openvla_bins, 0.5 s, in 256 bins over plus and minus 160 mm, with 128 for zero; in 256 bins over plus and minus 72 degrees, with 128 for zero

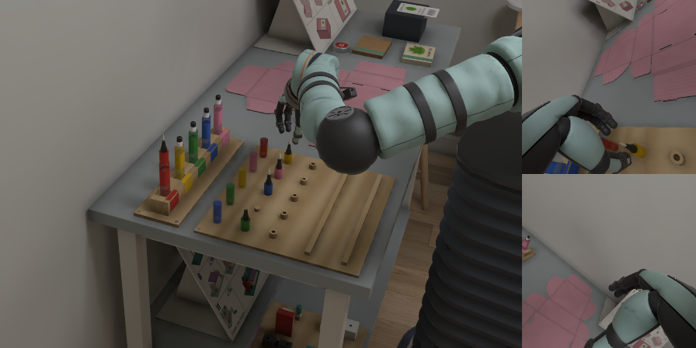R 285 -488 1366, -5 83 56, -87 -31 39, 81, tips 13 -10 103, 18 89 104, 3 90 105. L 58 -82 1376, -5 83 56, 41 53 -74, 34, tips 13 -16 104, 20 -62 105, 5 -62 105. Base. Camera 765, 5 -83 -56

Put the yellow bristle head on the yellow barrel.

128 128 128 128 128 128 255 128 128 128 128 128 128 128 128 128 126 157 146 128 127 127 50 127 122 128 128 136 128 128 137 129 128 128 128
